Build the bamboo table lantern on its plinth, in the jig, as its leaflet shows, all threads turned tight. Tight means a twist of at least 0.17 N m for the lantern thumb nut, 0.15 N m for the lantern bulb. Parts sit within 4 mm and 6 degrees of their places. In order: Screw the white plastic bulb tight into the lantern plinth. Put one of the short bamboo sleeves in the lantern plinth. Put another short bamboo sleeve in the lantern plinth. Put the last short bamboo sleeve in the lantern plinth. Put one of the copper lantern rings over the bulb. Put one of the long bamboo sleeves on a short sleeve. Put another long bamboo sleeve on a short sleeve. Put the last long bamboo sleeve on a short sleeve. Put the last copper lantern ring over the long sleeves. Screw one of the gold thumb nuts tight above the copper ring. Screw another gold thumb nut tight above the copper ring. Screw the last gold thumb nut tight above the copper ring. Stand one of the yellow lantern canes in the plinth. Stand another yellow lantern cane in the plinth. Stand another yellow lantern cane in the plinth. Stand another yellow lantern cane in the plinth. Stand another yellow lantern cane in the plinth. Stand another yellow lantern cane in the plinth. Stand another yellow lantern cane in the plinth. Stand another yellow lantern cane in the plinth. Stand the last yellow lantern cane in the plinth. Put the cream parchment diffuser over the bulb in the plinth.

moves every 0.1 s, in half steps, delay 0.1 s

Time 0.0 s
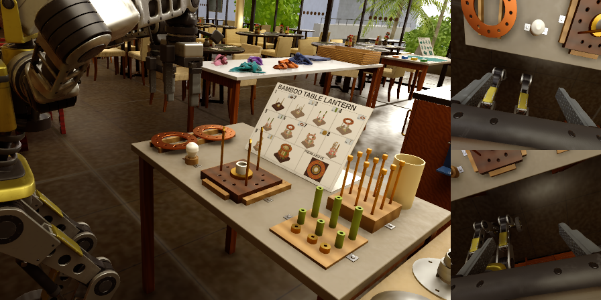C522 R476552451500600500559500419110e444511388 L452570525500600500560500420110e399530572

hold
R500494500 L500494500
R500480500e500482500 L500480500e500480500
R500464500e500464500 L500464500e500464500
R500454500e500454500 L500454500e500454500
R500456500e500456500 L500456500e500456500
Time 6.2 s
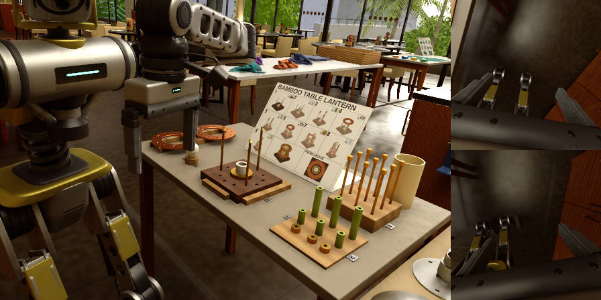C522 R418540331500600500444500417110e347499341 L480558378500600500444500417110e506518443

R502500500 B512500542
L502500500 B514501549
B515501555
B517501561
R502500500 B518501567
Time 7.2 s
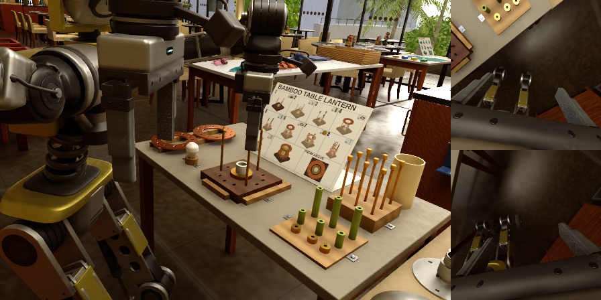C522 R489540344500600500489500401110e423499320 L521558415500600500490500401110e513518486

B522501584
B522502584
B522502583
B522502582
B521501580
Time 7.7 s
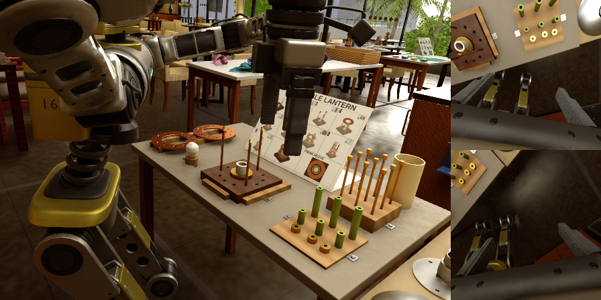C522 R527540370500600500520500402110e472499326 L536558447500600500521500402110e507518512

R500500500 B520501577
B519501573
B518501568
B517501563
B515501558
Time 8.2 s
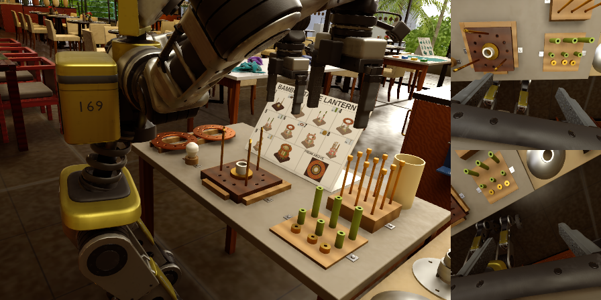C522 R553540400500600499546500411110e511499343 L540558477500600500546500411110e495518531

B514501551
B512501544
R500500498 L500500498 B510500537
B507500530
R498500498 B505500522
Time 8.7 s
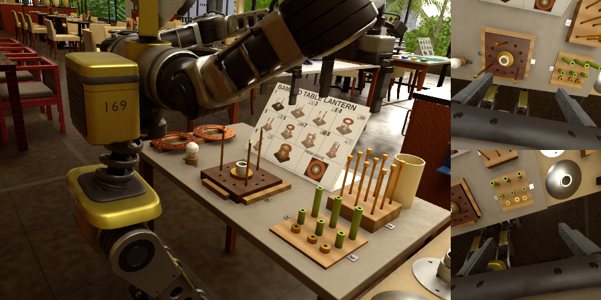C522 R563540421500600499559500419110e531499358 L539558495500600500559500420110e486518541

R498500498 B504500513
L500500498
R500500498
hold
hold
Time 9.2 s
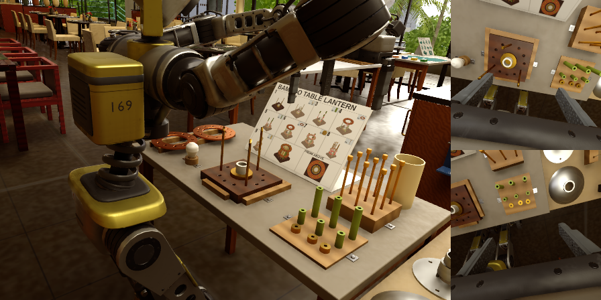C522 R564540423500600500561500421110e533499360 L539558497500600500561500421110e485518543

hold
hold
hold
L474508517500488500500
L448518537500472500500
L430530551500442500500
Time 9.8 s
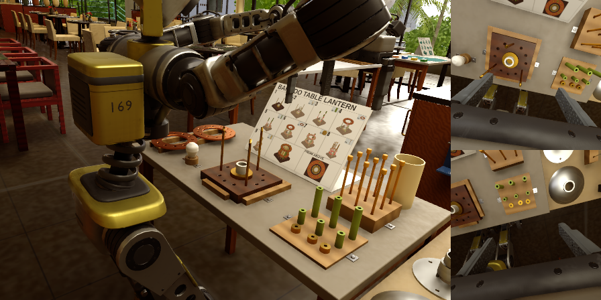C522 R564540423500600500561500421110e533499360 L533560501500600500569500427110e481519548

L422538554500416500490
L420542554500402500500
L420544556500398502489
L420548554498396502500
L422550552498396502490e413516547
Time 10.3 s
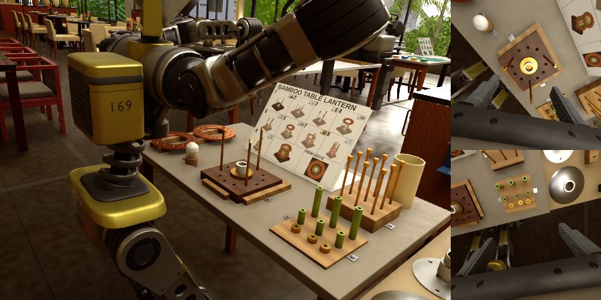C522 R564540423500600500561500421110e533499360 L512572515500600500600500506089e460524565

L424552552500398502500e411514539
L426554553502398500489
L426556553500396500500
L426558551500396502496
L429562549500398502500
